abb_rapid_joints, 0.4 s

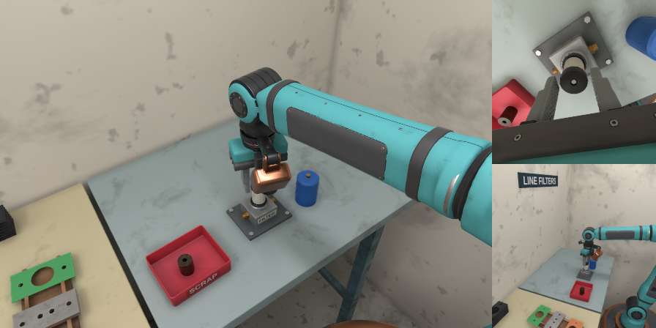R joints 4 -18 117 0 81 -156, 467 -27 106, 0 0 -100, -47 -88 0, 43. Camera 65 360 674, 56 -49 -67, -68 -73 -3
MoveAbsJ [3.8,-18.2,117.0,0.0,80.9,-155.9], vmax, fine, tool0;
g_MoveTo 43.2;

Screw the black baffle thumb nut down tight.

MoveAbsJ [3.6,-18.2,117.0,0.0,81.0,-138.5], vmax, fine, tool0;
g_MoveTo 0.0;
